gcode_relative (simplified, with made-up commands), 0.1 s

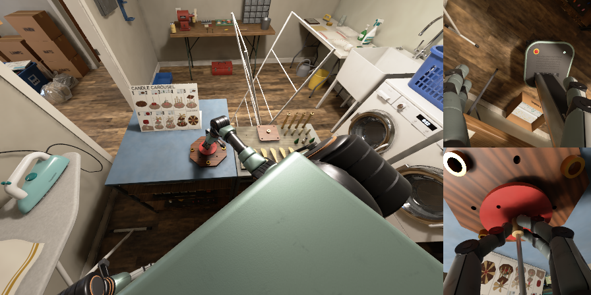R 570 -297 878, 33 14 -94, -28 96 4, 6, tips 0 -14 145, 12 8 146, -12 11 146. L 225 256 924, 0 4 -100, -3 -100 -4, 126, tips 0 75 145, 12 -74 147, -12 -74 147. Base. Camera 109 -44 1597, 45 -35 -82, -61 -79 0

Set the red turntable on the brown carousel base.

T1 G91 G1 X0.0 Y-0.2 Z-1.4 A0.0 B0.0 C0.0 S0.0
